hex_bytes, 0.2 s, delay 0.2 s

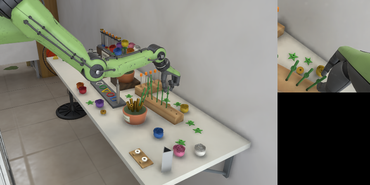R 152 509 1059, -3 100 -2, 84 3 54, 8, tips 15 31 124, 15 63 126, 7 44 74, -10 40 66. Base. Camera 1492, 1 45 89, 100 -2 0

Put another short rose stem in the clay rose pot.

800800800800800800FFF8018278008117C3803800800800800800800800800800
